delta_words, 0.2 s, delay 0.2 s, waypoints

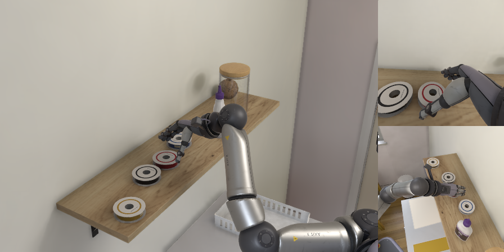R -56 616 1044, -62 77 -17, -42 -15 89, 81, tips 13 -14 102, 18 90 104, 3 91 105, -11 93 101. Camera 663, 0 47 88, 100 1 0

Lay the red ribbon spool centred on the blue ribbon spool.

R left 12 down 24 near 6t500500500i500499501m500500500r500500500
